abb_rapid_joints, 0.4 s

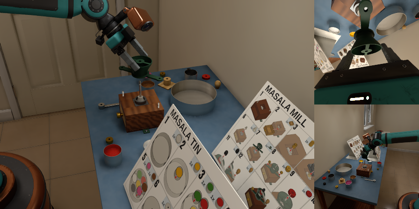R joints 8 -6 107 -28 46 45, 703 -167 250, 51 -42 -75, 63 78 0, 83. Camera 364 -1056 747, 34 74 -58, 91 -41 1
MoveAbsJ [8.0,-6.0,106.5,-28.2,46.0,45.0], vmax, fine, tool0;
g_MoveTo 83.3;

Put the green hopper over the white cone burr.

MoveAbsJ [8.0,-5.9,108.0,-28.9,44.6,45.9], vmax, fine, tool0;
g_MoveTo 73.2;
